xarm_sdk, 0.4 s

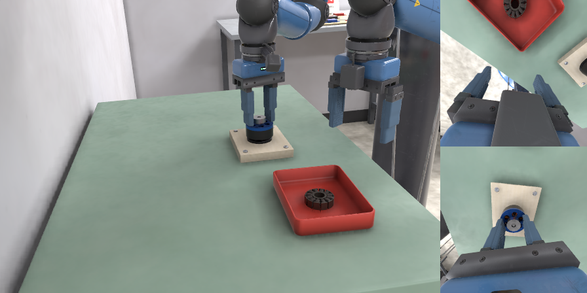R 387 -162 69, 0 0 -100, 89 -46 0, 39. L 401 59 95, 0 0 -100, -23 -97 0, 94. Base. Camera 1083 309 376, -70 -59 -40, -62 78 -6
right.set_servo_cartesian([386.8, -162.0, 69.0, 179.8, -0.1, 62.5])
right.set_gripper_position(355)
left.set_servo_cartesian([401.3, 59.4, 95.3, 179.7, -0.1, -13.5])
left.set_gripper_position(846)
base.move(0.0, 0.0, 0.0)

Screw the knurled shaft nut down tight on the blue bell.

right.set_servo_cartesian([386.5, -162.8, 73.6, 179.8, -0.1, 62.3])
right.set_gripper_position(405)
left.set_servo_cartesian([401.4, 59.3, 95.3, 179.8, 0.0, -13.5])
base.move(0.1, -0.1, 0.0)
